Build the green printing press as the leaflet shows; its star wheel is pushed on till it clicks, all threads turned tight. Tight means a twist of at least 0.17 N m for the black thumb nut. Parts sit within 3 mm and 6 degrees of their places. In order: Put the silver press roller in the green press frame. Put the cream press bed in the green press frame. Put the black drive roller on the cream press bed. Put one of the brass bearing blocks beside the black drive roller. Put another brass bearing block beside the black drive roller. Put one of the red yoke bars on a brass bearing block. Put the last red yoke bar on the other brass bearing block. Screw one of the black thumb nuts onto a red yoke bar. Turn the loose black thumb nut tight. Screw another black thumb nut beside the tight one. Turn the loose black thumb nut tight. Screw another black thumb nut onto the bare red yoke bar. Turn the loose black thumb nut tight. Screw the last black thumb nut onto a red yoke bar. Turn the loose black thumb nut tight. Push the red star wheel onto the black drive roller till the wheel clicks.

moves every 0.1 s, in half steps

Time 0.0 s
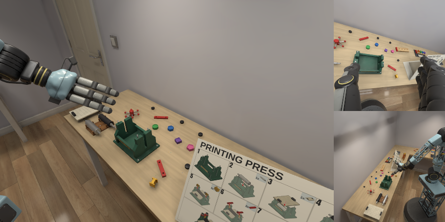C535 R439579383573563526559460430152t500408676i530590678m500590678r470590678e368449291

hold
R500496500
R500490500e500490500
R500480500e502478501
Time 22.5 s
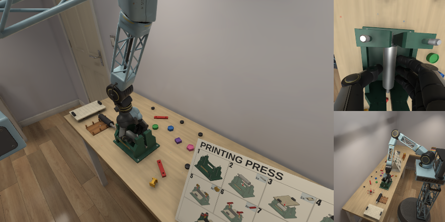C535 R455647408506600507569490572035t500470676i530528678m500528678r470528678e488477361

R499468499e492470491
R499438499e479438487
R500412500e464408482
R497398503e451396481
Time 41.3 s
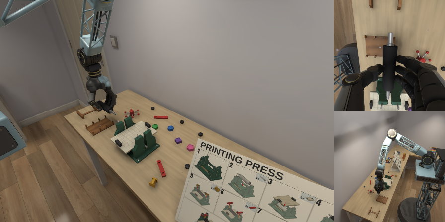C535 R409624449500600501569499572030t500472675i530525678m500526678r470526678e462467389

R569446439
R573454435
R578464434
R579472432e530462421
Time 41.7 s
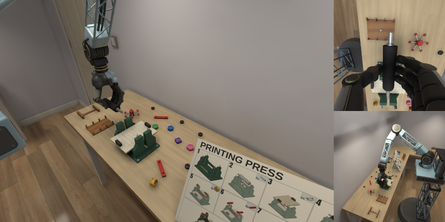C535 R426613434500600501569499572030t500472675i530525678m500526678r470526678e470456371

R578482431
R579488429
R581496428
R581506431
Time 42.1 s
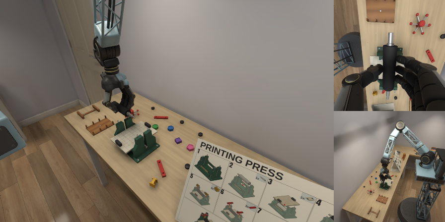C535 R443610419500600501569500572030t500472675i530525678m500526678r470526678e477451354

R570530438
R559550449
R535564470
R512562489
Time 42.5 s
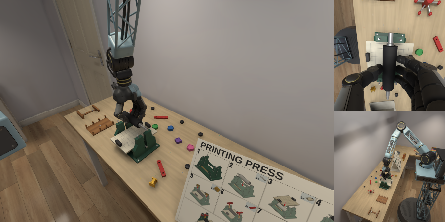C535 R455618409500600500569500572030t500472675i530525678m500526678r470526678e483456348

R497538500
hold
R500496500
hold
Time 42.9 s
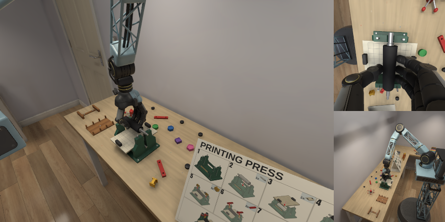C535 R456625408500600500569500572030t500472675i530525678m500526678r470526678e485460351

hold
R501502499501500501500
R501506496
R501508496501500501500
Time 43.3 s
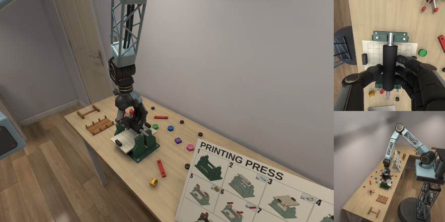C535 R456626408499600501569500572030t500472675i530525678m500526678r470526678e485460350

R500508500
R500508500
R500508500
R500508500
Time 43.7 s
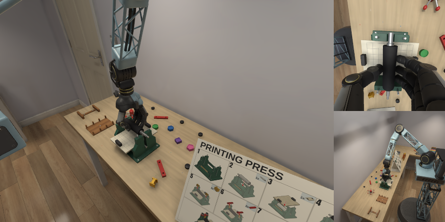C535 R456628408499600501569500572030t500472675i530525678m500526678r470526678e486462351

R500508500
R499508499
R499508499
R500508500
